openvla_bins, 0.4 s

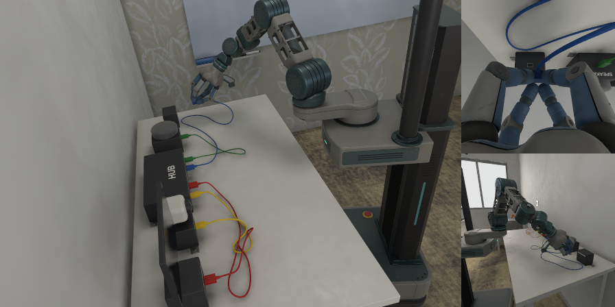R -148 -235 1531, -60 74 30, -37 8 -92, 13, tips 0 -19 155, 19 0 155, 0 13 158, -12 0 158. Base. Camera 778, -13 -81 -57

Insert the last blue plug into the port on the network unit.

103 133 138 129 133 131 0 128 128 128 128 128 128 128 128 128 128 128 128 128 128 128
